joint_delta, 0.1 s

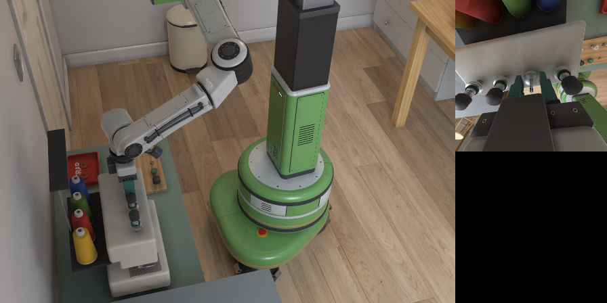R joints -100 78 108 87 -79 -71 14, 612 386 979, 0 0 -100, -8 -100 0, 36. Torso joints 599. Base. Camera 709 1486 2128, -24 -69 -69, -94 33 0

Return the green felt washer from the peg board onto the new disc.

R498523495516481492494497
